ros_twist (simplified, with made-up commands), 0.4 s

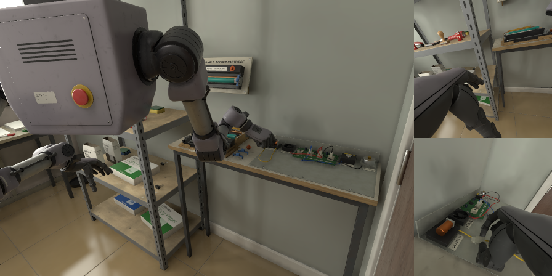R 521 -457 34, 23 -28 -93, -43 -89 16, 4, tips 14 32 109, 22 55 110, 5 46 62, -12 43 55, -28 40 51. L 222 217 13, 9 -37 -92, -100 -7 -7, 96, tips 15 12 123, 26 -105 124, 5 -106 125, -16 -106 122, -40 -102 103. Base. Camera -498 -387 503, 91 19 -38, 18 -98 -7

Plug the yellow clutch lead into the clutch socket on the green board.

right_twist: {linear: {x: -0.001, y: -0.045, z: 0.041}, angular: {x: -0.22, y: 0.54, z: 0.40}}
right_gripper: {position: 0.000}
right_thumb: {thumb_x: 0.000, thumb_y: 0.000, thumb_z: 0.000}
right_index: {index_x: 0.000, index_y: 0.000, index_z: 0.000}
right_middle: {middle_x: 0.000, middle_y: 0.000, middle_z: 0.000}
right_ring: {ring_x: 0.000, ring_y: 0.000, ring_z: 0.000}
right_little: {little_x: 0.000, little_y: 0.000, little_z: 0.000}
left_twist: {linear: {x: 0.000, y: 0.000, z: 0.000}, angular: {x: 0.00, y: 0.00, z: 0.00}}
left_gripper: {position: 0.096}
left_thumb: {thumb_x: 0.000, thumb_y: 0.000, thumb_z: 0.000}
left_index: {index_x: 0.000, index_y: 0.000, index_z: 0.000}
left_middle: {middle_x: 0.000, middle_y: 0.000, middle_z: 0.000}
left_ring: {ring_x: 0.000, ring_y: 0.000, ring_z: 0.000}
left_little: {little_x: 0.000, little_y: 0.000, little_z: 0.000}
cmd_vel: {linear: {x: 0.000, y: 0.000}, angular: {z: 0.000}}
